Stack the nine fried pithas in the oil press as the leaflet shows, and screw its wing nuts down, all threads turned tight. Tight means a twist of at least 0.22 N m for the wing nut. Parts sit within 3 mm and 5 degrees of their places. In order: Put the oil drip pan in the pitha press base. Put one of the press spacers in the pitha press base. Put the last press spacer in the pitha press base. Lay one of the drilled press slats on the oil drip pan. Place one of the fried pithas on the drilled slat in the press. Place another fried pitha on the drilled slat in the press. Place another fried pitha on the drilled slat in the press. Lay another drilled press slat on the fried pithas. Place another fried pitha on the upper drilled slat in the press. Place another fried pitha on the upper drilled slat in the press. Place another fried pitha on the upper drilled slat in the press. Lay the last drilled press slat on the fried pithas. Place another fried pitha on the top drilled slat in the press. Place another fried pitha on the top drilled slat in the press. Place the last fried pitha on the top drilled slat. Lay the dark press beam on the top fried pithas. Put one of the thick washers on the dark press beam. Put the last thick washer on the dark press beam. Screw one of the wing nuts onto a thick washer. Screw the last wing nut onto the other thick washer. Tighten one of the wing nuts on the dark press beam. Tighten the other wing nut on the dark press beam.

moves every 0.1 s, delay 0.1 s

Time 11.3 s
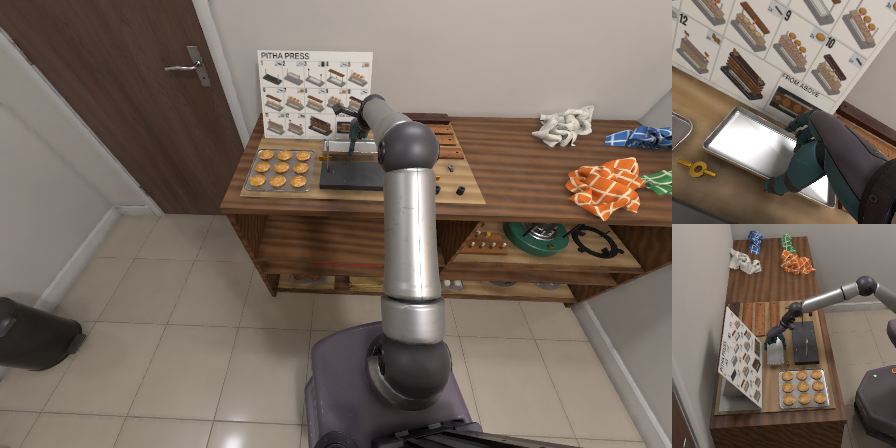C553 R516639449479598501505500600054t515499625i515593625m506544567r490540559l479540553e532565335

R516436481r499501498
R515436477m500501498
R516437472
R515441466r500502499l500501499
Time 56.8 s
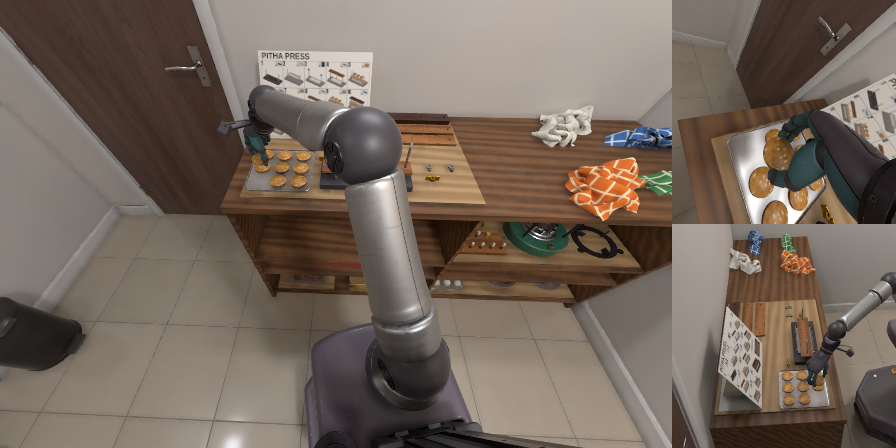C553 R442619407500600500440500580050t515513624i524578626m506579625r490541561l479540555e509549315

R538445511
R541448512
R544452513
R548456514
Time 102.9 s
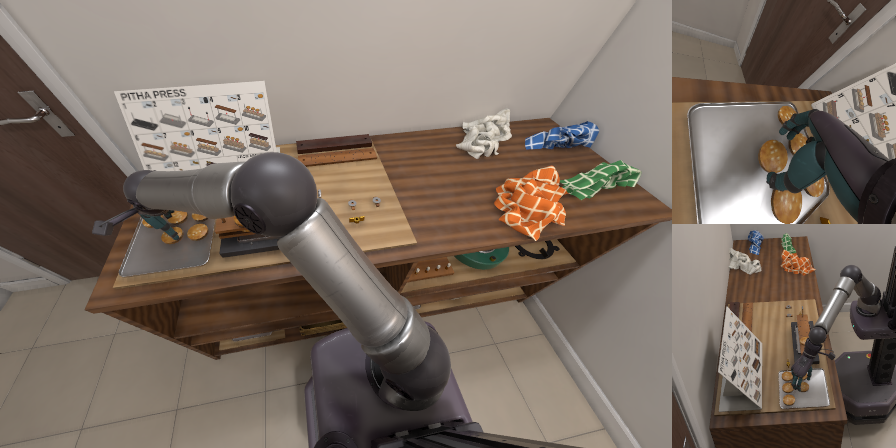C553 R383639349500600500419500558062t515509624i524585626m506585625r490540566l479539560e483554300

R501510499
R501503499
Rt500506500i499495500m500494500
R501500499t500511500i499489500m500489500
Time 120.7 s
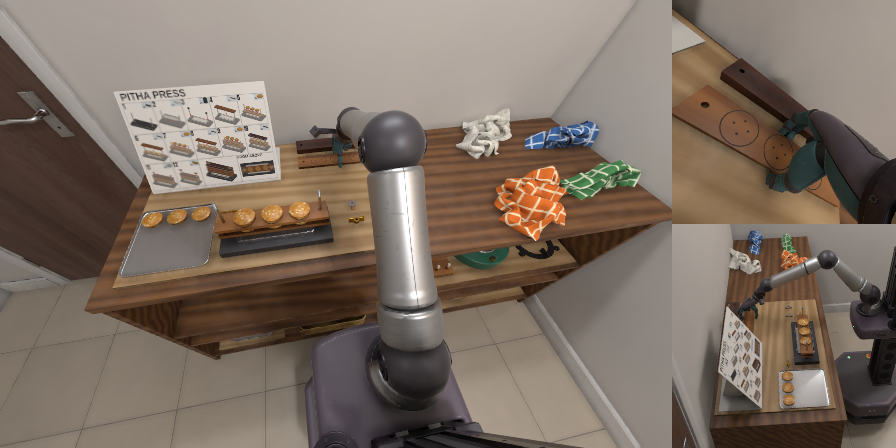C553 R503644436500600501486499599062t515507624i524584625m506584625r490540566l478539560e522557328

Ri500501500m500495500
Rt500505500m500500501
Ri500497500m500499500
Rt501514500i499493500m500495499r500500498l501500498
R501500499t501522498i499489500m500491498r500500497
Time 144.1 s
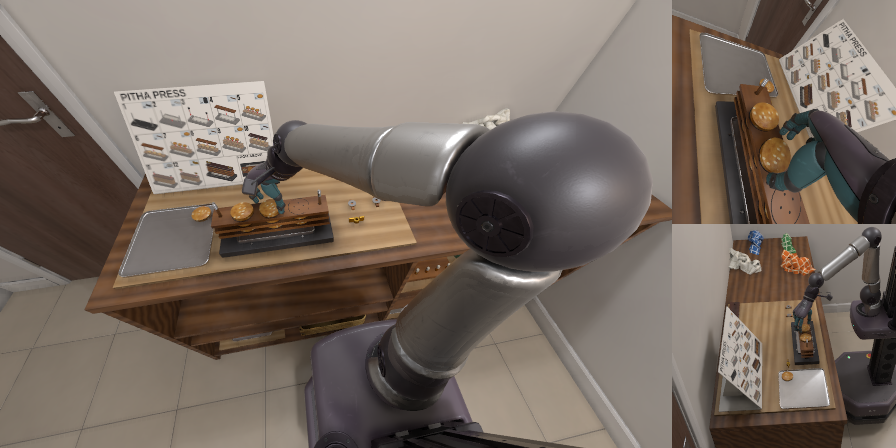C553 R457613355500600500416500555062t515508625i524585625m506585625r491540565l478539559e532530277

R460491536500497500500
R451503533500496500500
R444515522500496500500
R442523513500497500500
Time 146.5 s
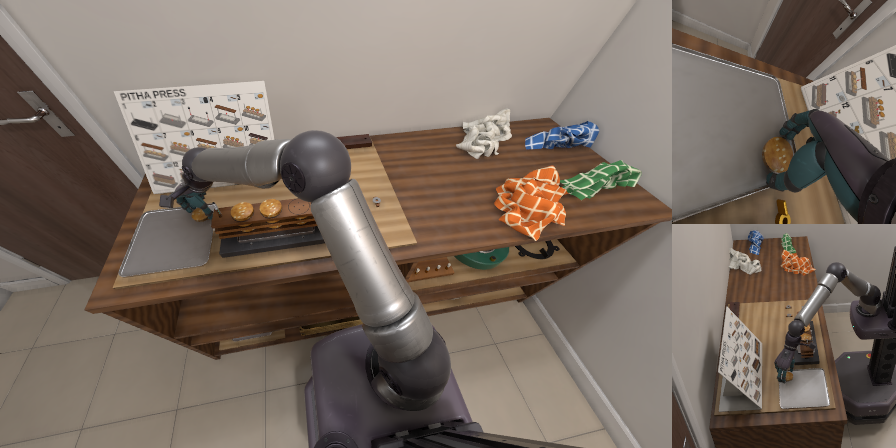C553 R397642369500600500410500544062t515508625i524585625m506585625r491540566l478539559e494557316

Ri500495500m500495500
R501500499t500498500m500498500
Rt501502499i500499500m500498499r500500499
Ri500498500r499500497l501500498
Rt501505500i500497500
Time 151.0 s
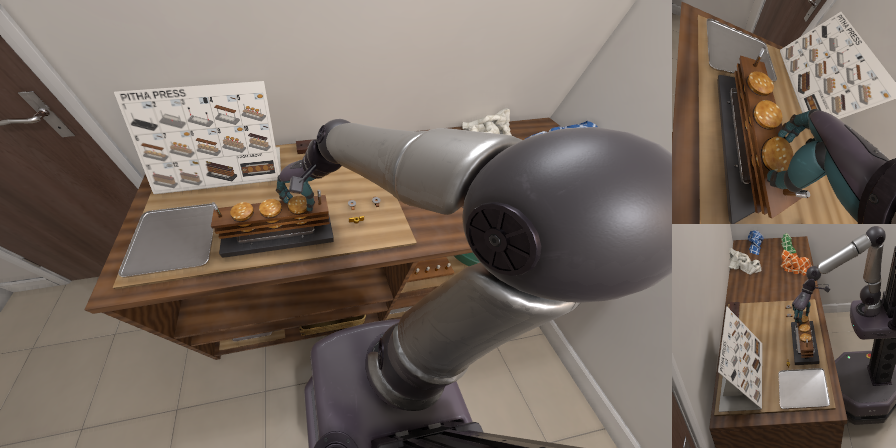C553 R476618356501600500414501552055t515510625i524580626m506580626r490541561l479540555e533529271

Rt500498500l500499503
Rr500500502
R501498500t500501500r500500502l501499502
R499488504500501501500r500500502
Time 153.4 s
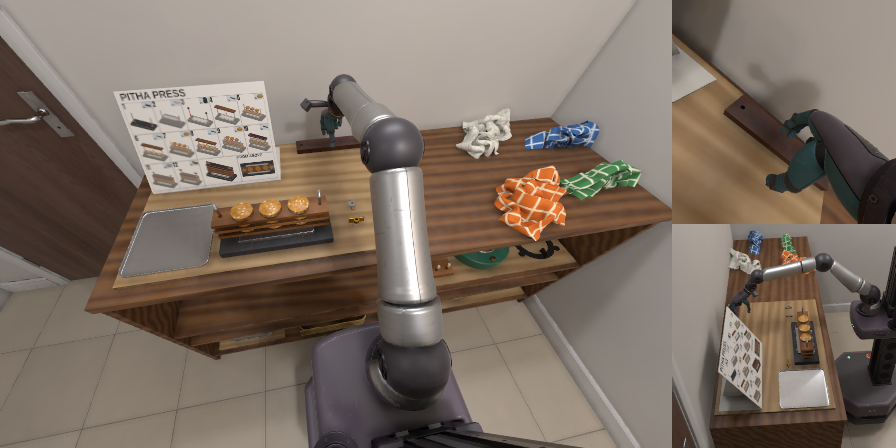C553 R496630446500600499475501597067t515506625i524588626m507588626r490540566l479539560e523562333

R513520536501508500500
R507511521501505500500
R504505509
hold
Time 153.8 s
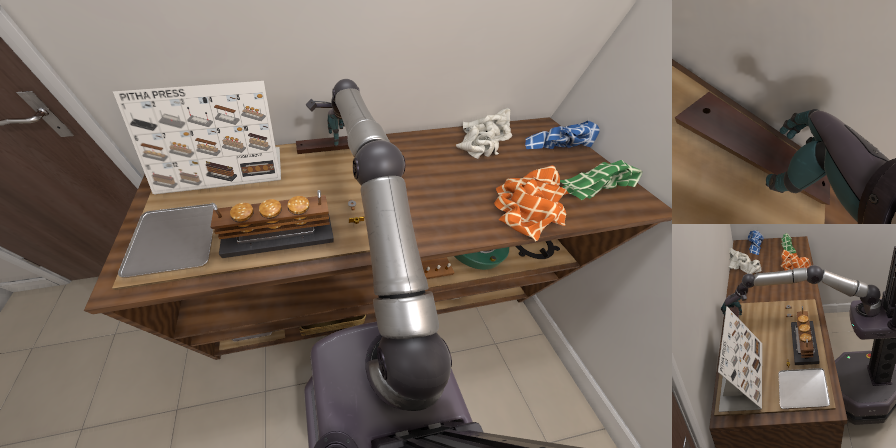C553 R500636458500600500484500599067t515506625i524588626m507588626r490540566l479539560e522580343

hold
hold
R501505499
R500511499
R500515499
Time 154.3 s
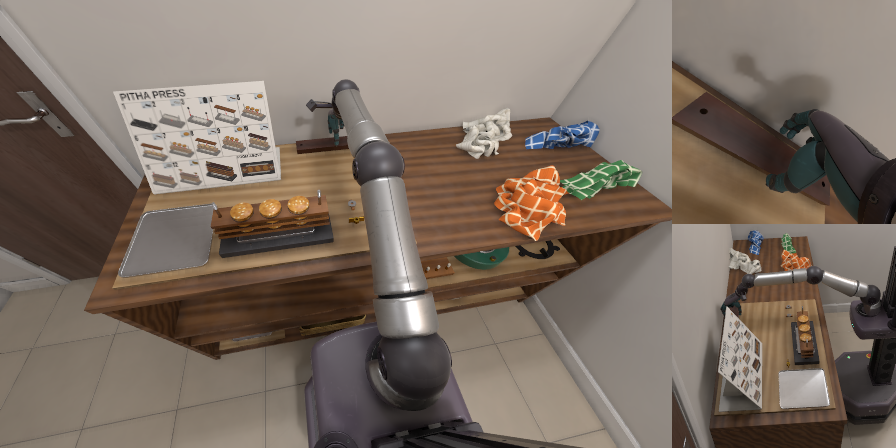C553 R500637458500600500484500599067t515506625i524588626m507588626r490540566l479539560e522580344

R500515499
R501510499
R501506499
R501503499
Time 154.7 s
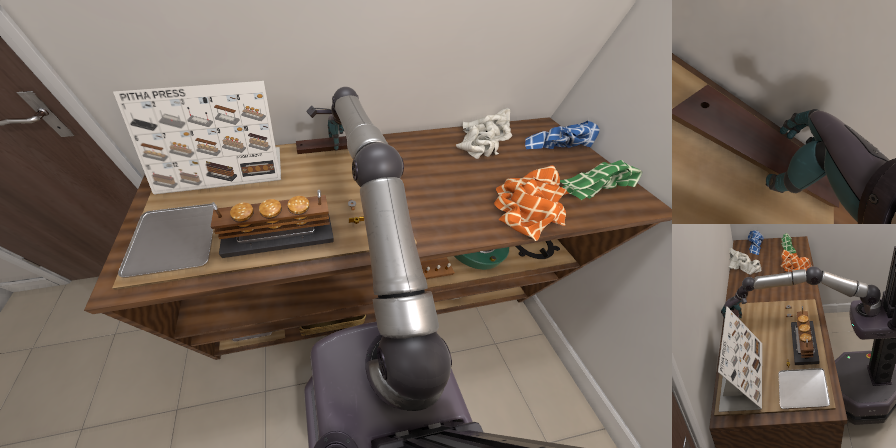C553 R500642458500600500484500599067t515506625i524588626m507588626r490540566l479539560e521581344

Rt500505500i500495500m500494500
Rt500511500i500489500m500488500
Rt501503500i500499500m500498500
Rt501512499i499496500m500495499r500500498l500500498
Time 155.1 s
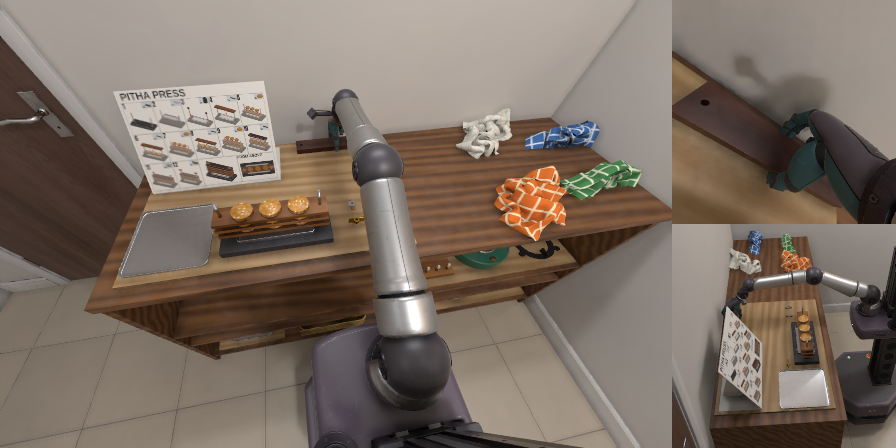C553 R500643458500600500484500599058t515510625i524583626m507583626r490540566l479539560e521582344

Rt502524496i499490499m499490497r500500497l501500497
Rt502531494i499485498m499485496r500500497
R501499499r500500497l501501497
Rt502532493i499482498m500482496r500500497
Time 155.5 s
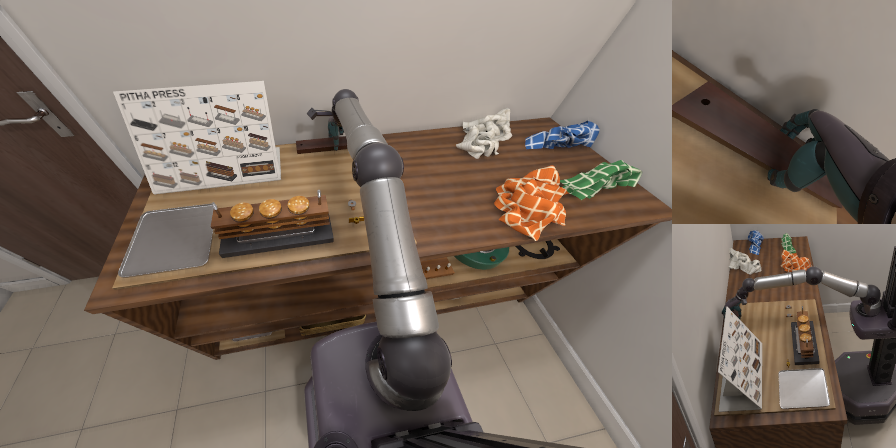C553 R500643458500600500484500599054t515513624i524582625m506582625r490540563l479539557e521582344

R501497498r500500497l500500498
R502488493r500500497l500500498
R503476485m499483496l500500498
R504464470
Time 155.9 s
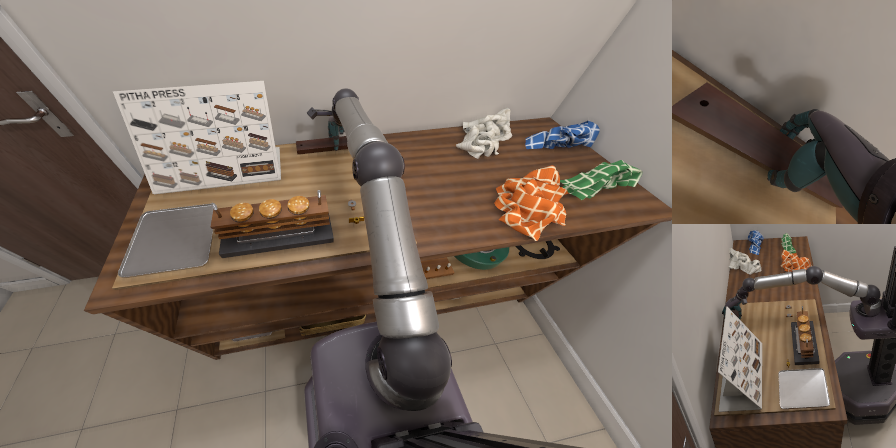C553 R500641456500600500484500599054t515512625i524581626m507582625r490540559l479540553e522578342

R503459455t502533492i498484497r500501498l500501498
R499458445
R494459441
R488461441r499501499l500501499
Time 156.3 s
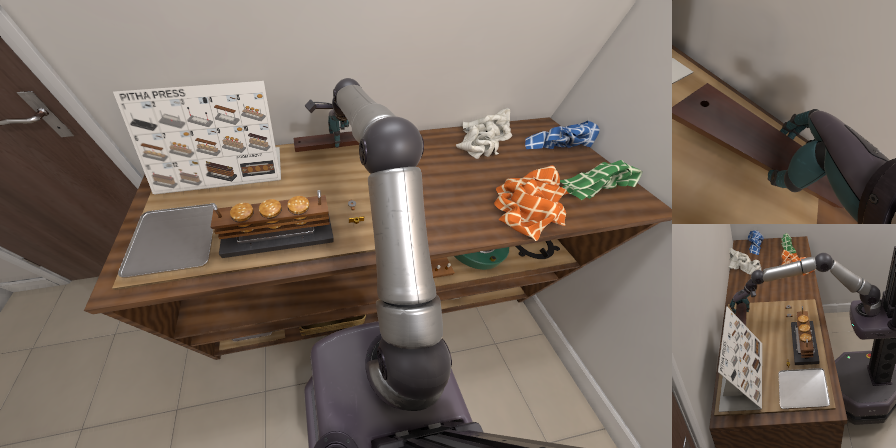C553 R500629443500600501484499599054t514513624i524581625m506582625r490541557l478541552e523561332

R484463441
R478465442
R475467442r500502499
R471469443
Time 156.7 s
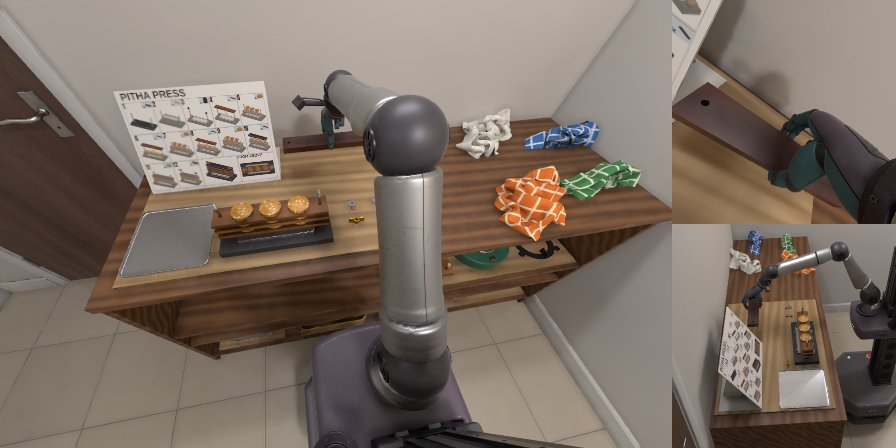C553 R493615420500600501484499599054t514513624i524581625m506582625r490542556l478542551e521542309

R468471443
R466473444
R465475444
R463478444
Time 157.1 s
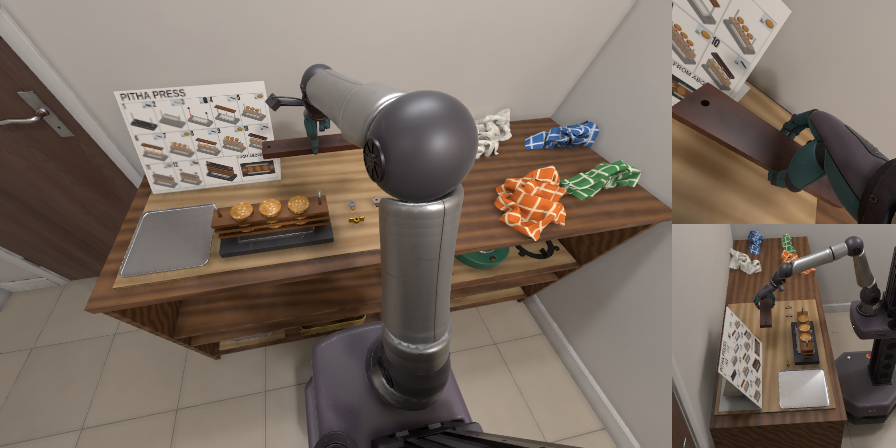C553 R483607404500600501484499599054t514513624i524581625m506582625r490543556l478542551e520536297

R462480443
R462484443
R461487443
R462492442
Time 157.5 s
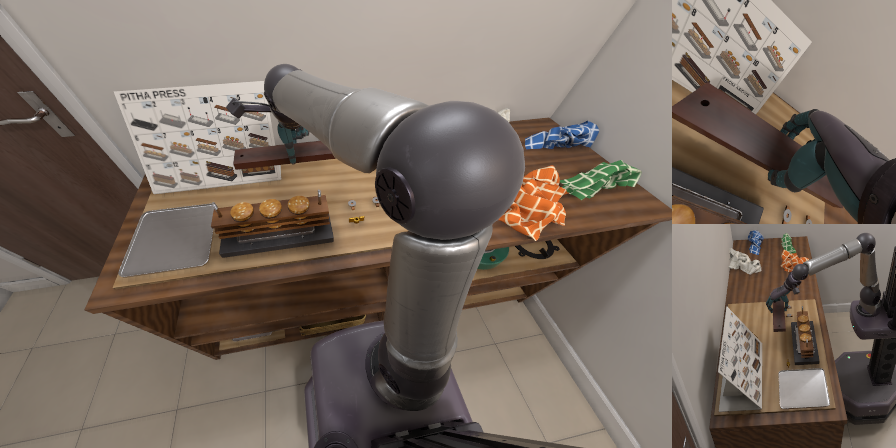C553 R469601384500600501484499599054t514513624i524581625m506582625r490543556l478542551e521532284

R464496443
R471500450
R479502461
R488503476
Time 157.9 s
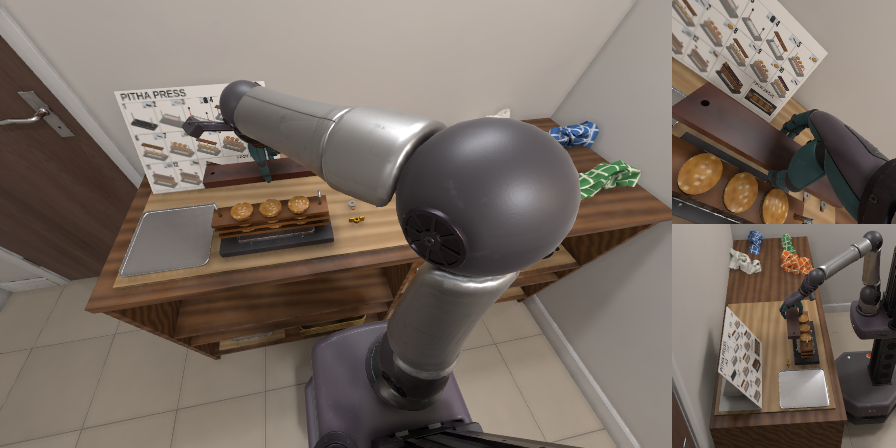C553 R457600366500600501484499599054t514513624i524581625m506582625r490543556l478542551e523530276

hold
R500499496
hold
R501498499
hold
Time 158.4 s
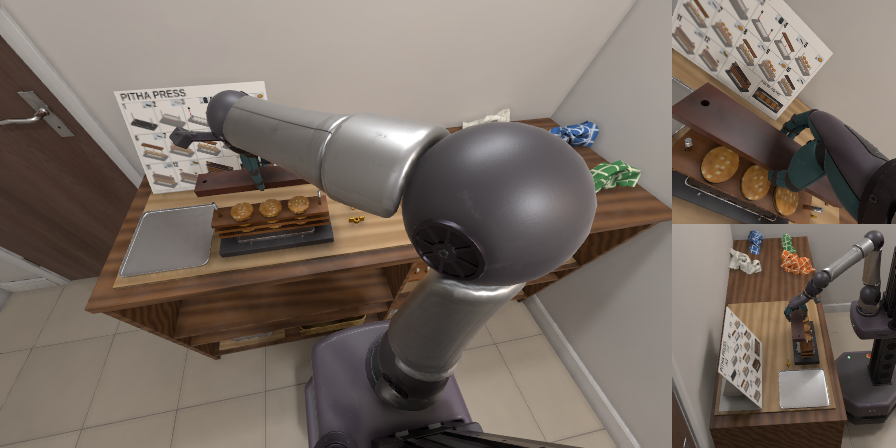C553 R455601362500600500484500599054t514513624i524581625m506582625r490543556l478542551e524530274

hold
R506501489
R511503478500500501500
R514505472
R513505475
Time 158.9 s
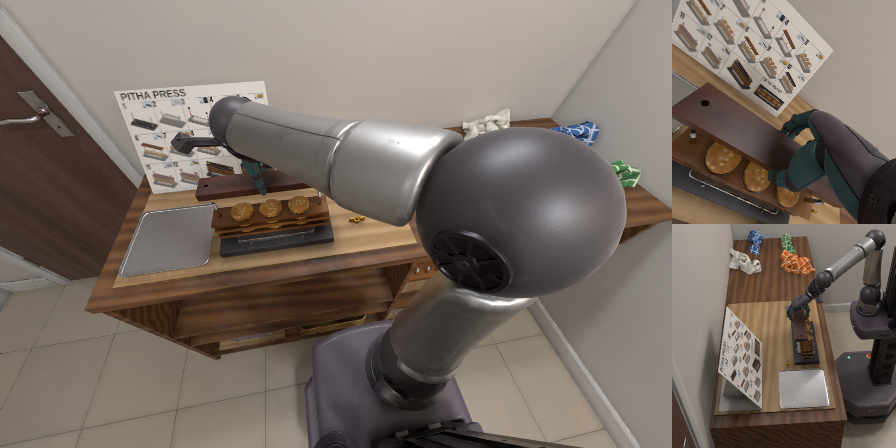C553 R457602358500600500484500599054t514513624i524581625m506582625r490543556l478542551e526530272

R509505484
R505504492
R502503497
R501503499
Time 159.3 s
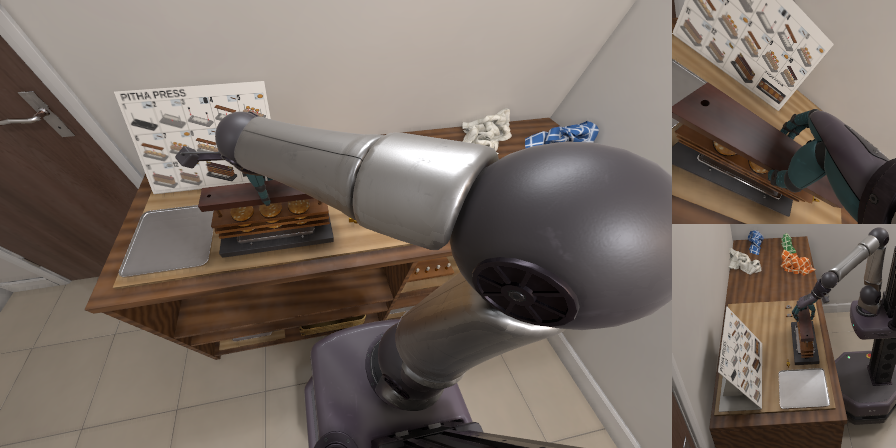C553 R459604353499600500484500599054t514513624i524581625m506582625r490543556l478542551e530529268

R501504500
R501504500
hold
hold
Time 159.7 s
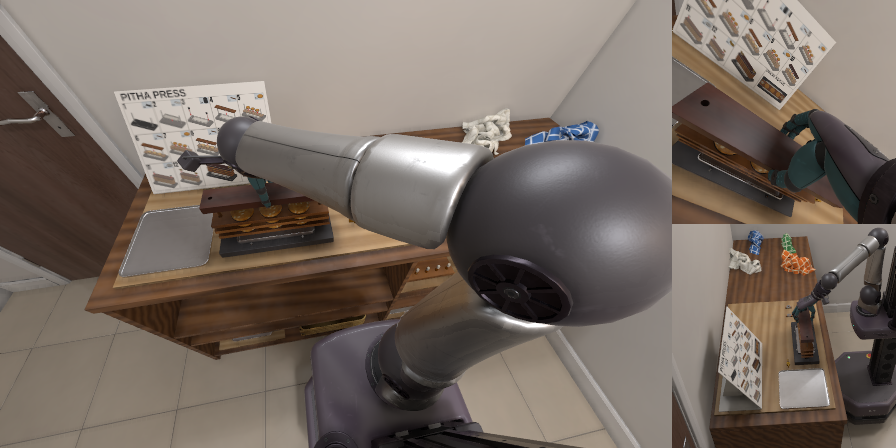C553 R459606353499600500484500599054t514513624i524581625m506582625r490543556l478542551e530529268

hold
R502502498503500501500
R502505497505500501500
R502507497505500501500
R501506498
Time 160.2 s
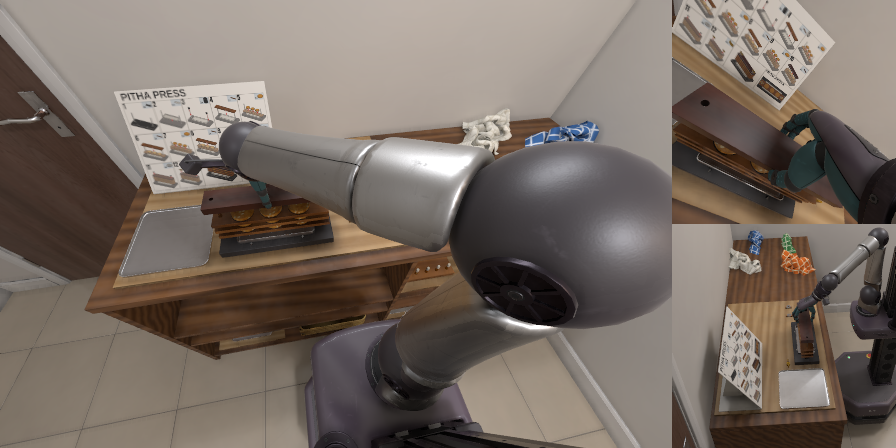C553 R459607353499600503484497599054t514513624i524581625m506582625r490543556l478542551e530529268

R501506499
R501505499
R501505499
R501505499
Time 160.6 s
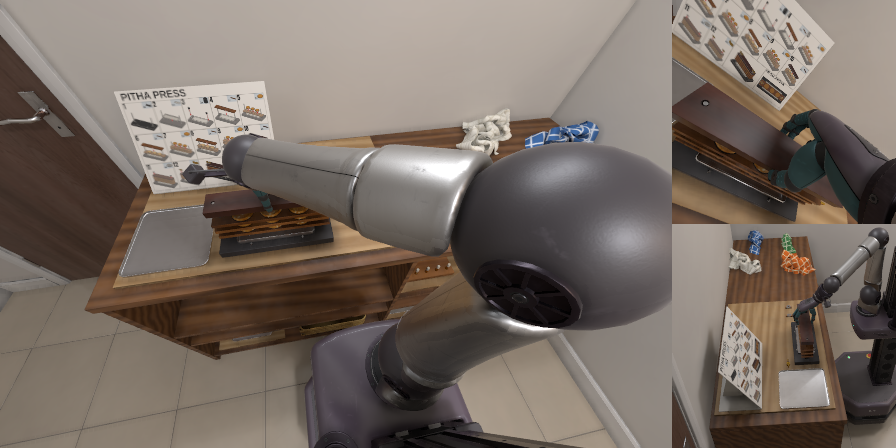C553 R459610352498600505484495599054t514513624i524582625m506582625r490543556l478542551e530529268

hold
Rt501532492
hold
hold
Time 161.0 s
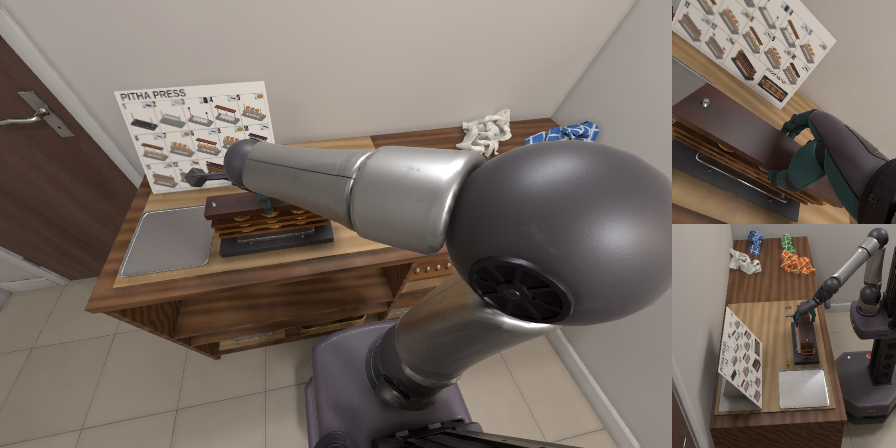C553 R459611352499600505484495599054t514513624i523582625m506582625r490543556l478542551e529529268

R501502500497500500500
R501505501495500499500
R501506501
R501504501
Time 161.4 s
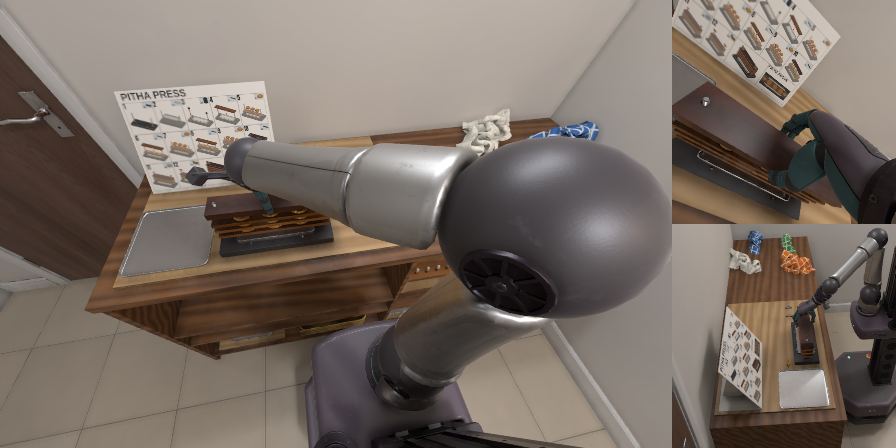C553 R459613353499600501484499599054t514513624i523581625m506582625r490543556l478542551e528529269

hold
R502501499t501525496i499488499m500488498
Rt500509500i500496500m500496500
R501500499t500499500i500501500m500501500
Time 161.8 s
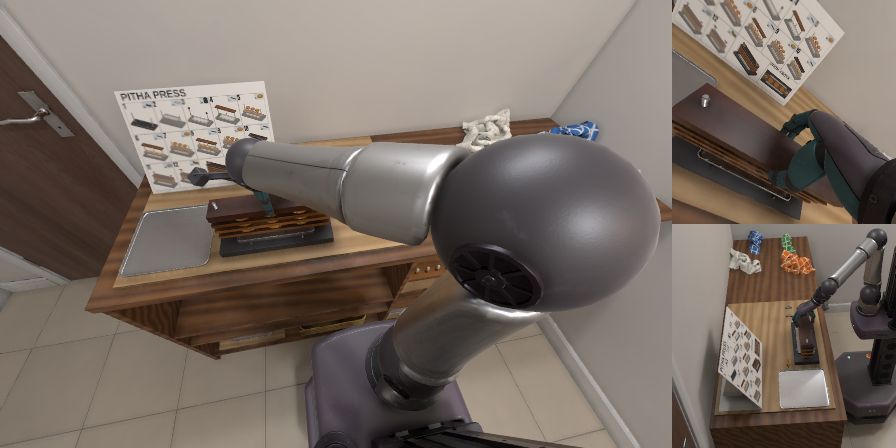C553 R459614353500600501484499599054t514512624i523582625m506582625r490543556l478542551e527529270

Rt500497500i500503500m500503500
Rt500496500i500505500m500505500
Rt501492500i500508500m500508500r500498504l500499504
Rt501495500i500504500m500504500l500499503
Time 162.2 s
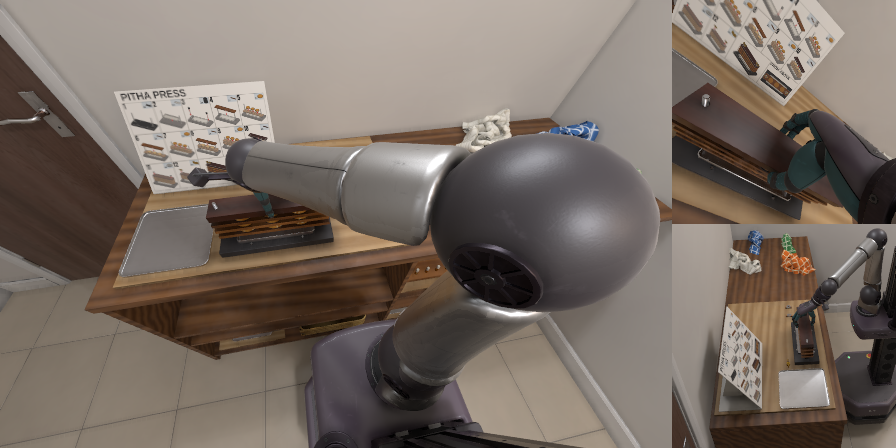C553 R459614353499600501484499599063t514508624i524586625m506586626r490543556l478542551e527529270

Rt501498500i500501500m500500499r500498507l501498506
R502498500i500498500m500498500l501499503
R502490500t500501500r500500504l500500503
R502482500t500501500r500500502l500500502
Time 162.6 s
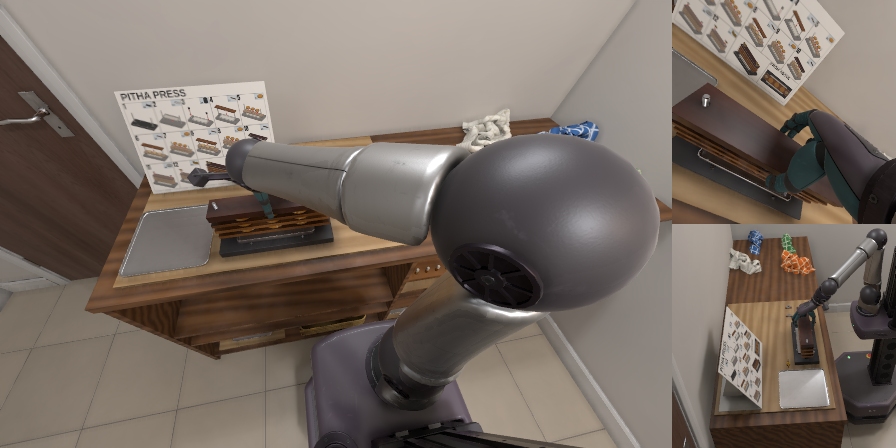C553 R459614353500600501484499599069t515505624i524588625m506588625r490540563l479540557e527529270

R501483499r500500502l501499502
R501490499r500500502l501500501
R501496499l500500501
Rl500500501
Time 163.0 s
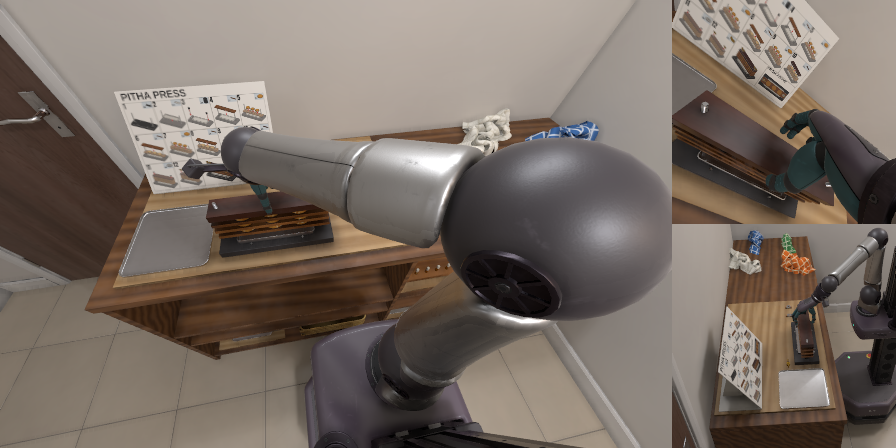C553 R459609353499600501484499599068t515505624i524588625m506588626r490540566l479539559e529529269

hold
hold
Rt500499500i499503500m500495498
Rt500493501i496509501m499478490
Rt500487500i494514500m499463472
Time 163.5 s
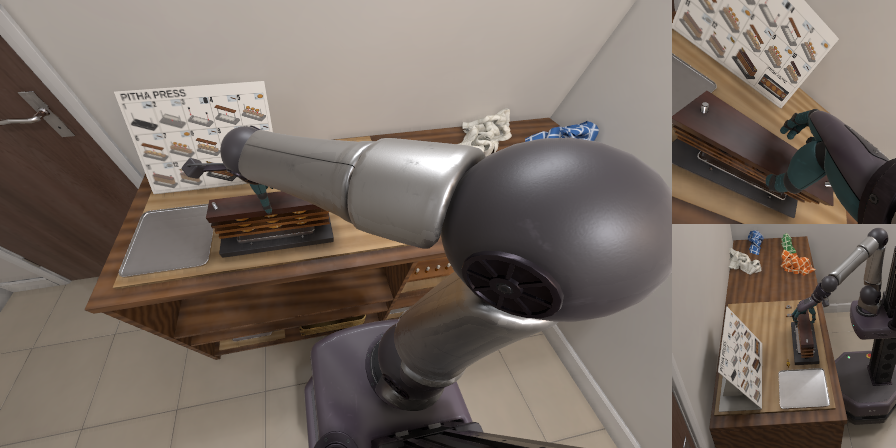C553 R459609353499600501484499599067t515505624i523590626m506584624r490541566l479539560e529529269

Rt501485499i494513498m500464460
Rt500490498i495508498m501480462
hold
hold
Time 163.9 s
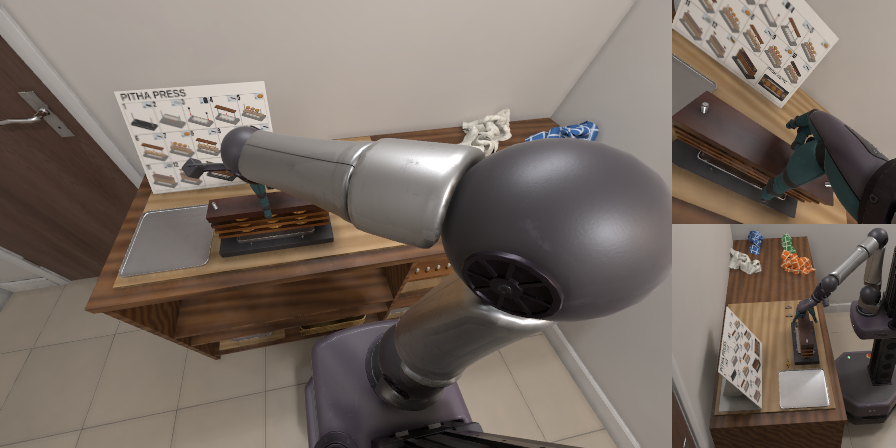C553 R459609353499600501484499599071t515489623i516605624m506544580r490541566l479539560e529529269

Rm500500497
R504498501500499500500t500505501i500495501
R515493506500494500500t500511501i500488501
R529487513500489500500t500515501i500488500
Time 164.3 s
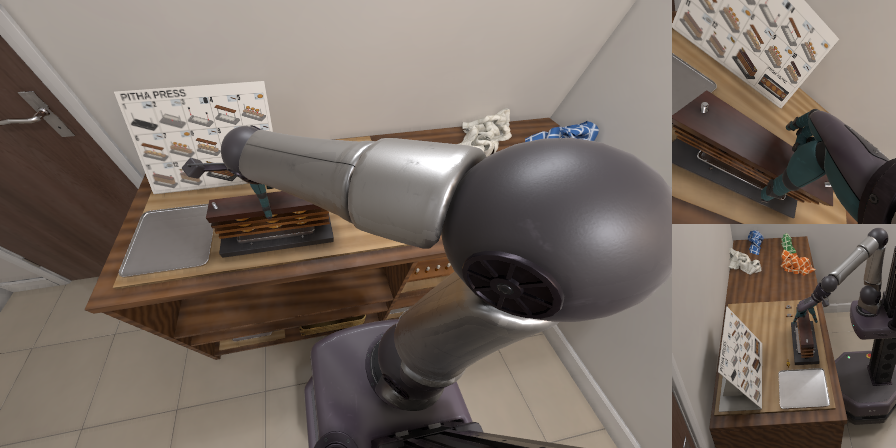C553 R459609353500600501484499599065t515491624i515599626m506544574r490541566l479539560e529529269

R542483519500483501500t500513500
R548483523501479501500t500512500i500491499
R551488524501477501500t500513500i500487500
R551494524501475500500t500513500i500487500
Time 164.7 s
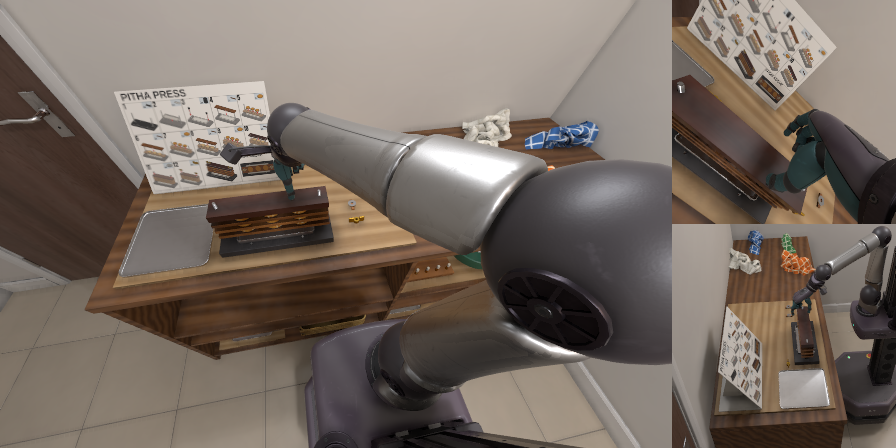C553 R473604359499600500464499593042t515508624i515586625m506544574r490541566l479539560e534529264

R551502524501475500500t500511500i500488500
R550509524501475500500t500508500i500495500
R549520524501476500500t500501500i500496500
R548531524501476501500t500502500
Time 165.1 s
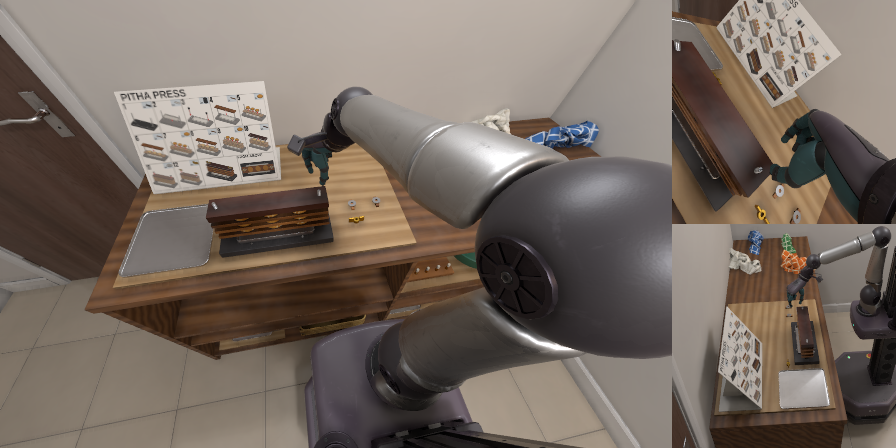C553 R490605368499600500439499579022t515521624i515573625m506544574r490541566l479539560e533529265

R545542522502478501500t501505499i501493499m500500499r500500499l500500499
R542550520502480501500t500502500i500498500m501500500r500499500l501500500
R536556517501483500500t501510498i501491498m500500499r500500499l500500499
R530557514501486500500t500499500i499502500m500500501r500500501l500500501
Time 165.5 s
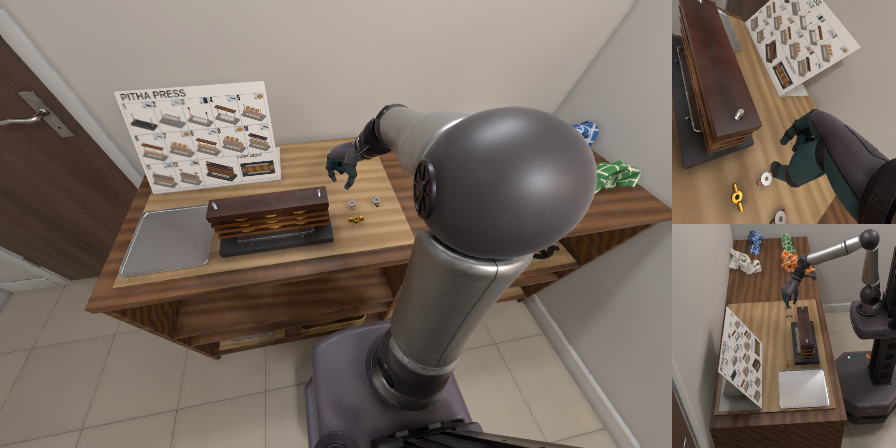C553 R505620375498600501421498562017t515524624i516569625m506544574r490540566l479539559e527530279

R522552510501490500500i499503501
R516542506501493500500
R510525503
R505511501
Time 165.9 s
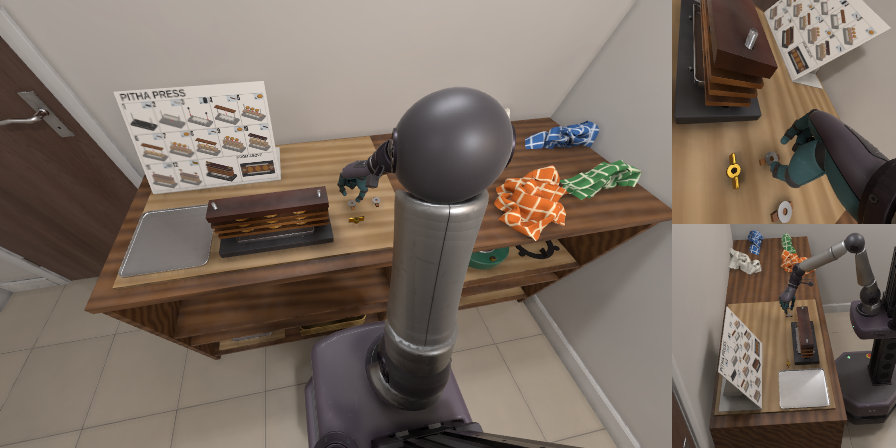C553 R513637379498600501415497552019t515524624i515571626m506544574r490540566l478539560e525535295

hold
hold
R500507499
R500514498
R500515498
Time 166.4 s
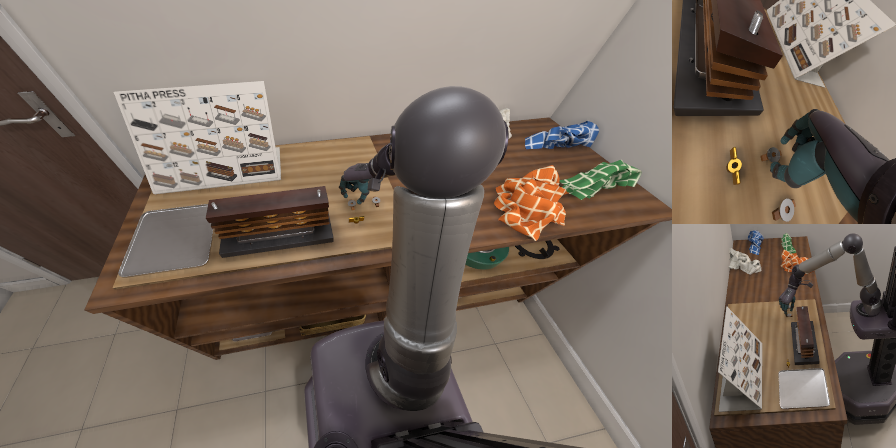C553 R513639379498600502414497551019t515523624i515571626m506544574r490540566l478539560e525536298

R501509499
hold
R500501499t500505501i500494500
Rt500510501
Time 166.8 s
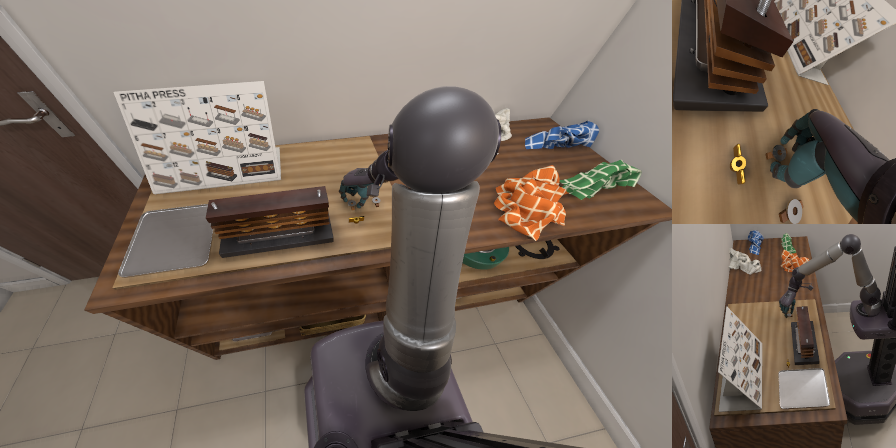C553 R513643379498600501414497551019t515523624i515571626m506544574r490540566l478539560e526537300

R500501499t500505500i500494500
Rt500503500i501494500
Rt500504498i501493498m500500499r500500499l501500499
Rm500500497r500500497l501500497
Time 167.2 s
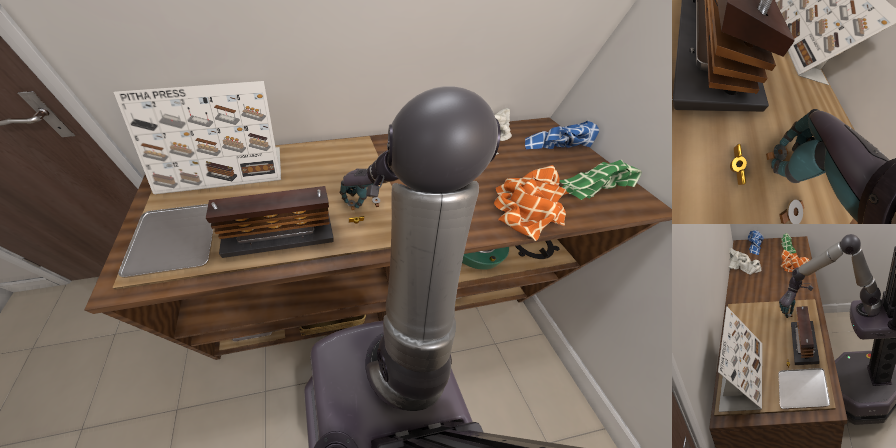C553 R513643379498600501414497551011t515528625i515566626m506544574r490540566l478539560e525537300

Rt500508498i500494498
Rt500507499m500500497r500500497l500500497
R500497499m500500497r500500497
R496488501m500500497r500501498l500501498
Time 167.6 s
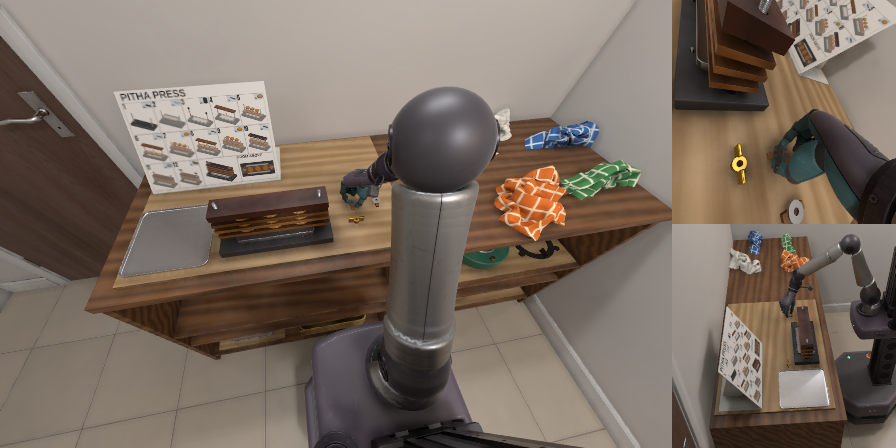C553 R513643379498600501414497551010t515529624i515565625m506544571r490540563l479539557e526537301

R489477504500501500500e494495489
R476467507500502500500e491494484
R464462508500504500500e489493481
R454460506500505500500
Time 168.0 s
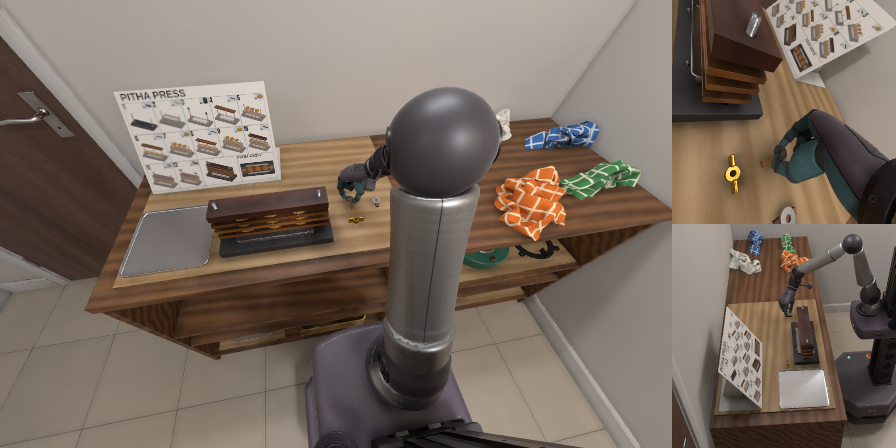C553 R510638380498600501415497552010t515529625i515565625m506544569r490541561l479540555e524536297

R449459501500506500500
R447460494500506500500
R446461489501507500500
R446464483501507501500
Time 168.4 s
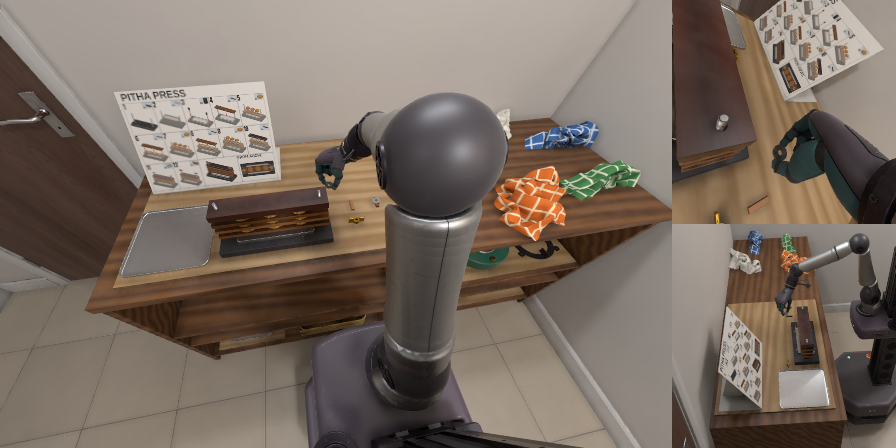C553 R491622381498600501419498558010t515529625i515565625m506544569r490541561l479540555e521533287

R446467479501508501500
R447470475500508501500
R447472472500508500500
R447475469500508500500
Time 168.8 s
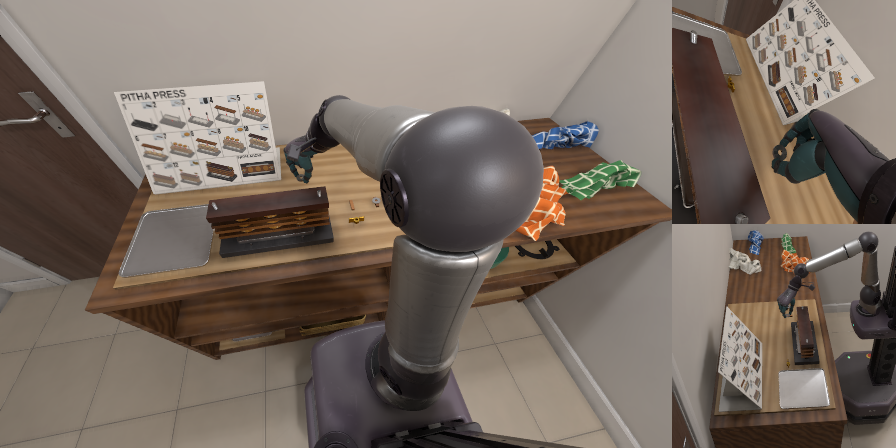C553 R474613375498600502424497564010t515529625i515565625m506544569r490541561l479540555e521531279

R446478466500508501500
R446482465500508501500
R445486465500508501500
R445491465500508500500
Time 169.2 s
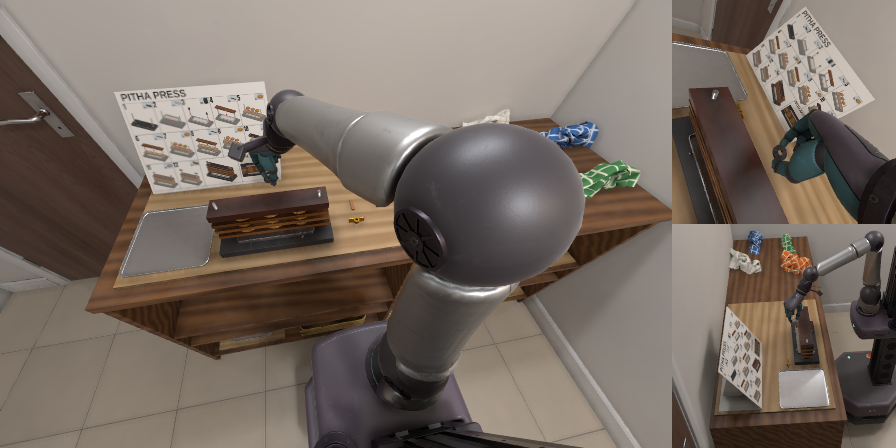C553 R453604363498600502431497572010t515529625i515565625m506544569r490541561l479540555e522530273

R447496467500508500500
R454501473500507501500
R464504481500505501500e479504498
R479504489
